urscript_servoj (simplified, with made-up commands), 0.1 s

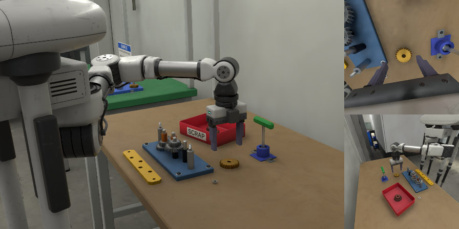R joints -54 101 86 111 78 90 46, 696 -23 892, -1 0 -100, 97 -24 0, 77. Torso joints 558. Base. Camera -105 -815 1340, 58 76 -30, 79 -62 -5
servoj([-0.9416, 1.7675, 1.5017, 1.9457, 1.3574, 1.5633, 0.8047])
rq_move(77)
set_torso([0.558])
set_base([0.000, 0.000, 0.0000])

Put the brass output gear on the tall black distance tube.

servoj([-0.9189, 1.7366, 1.5501, 1.9423, 1.4058, 1.5282, 0.7985])
set_base([0.000, 0.000, -0.0002])
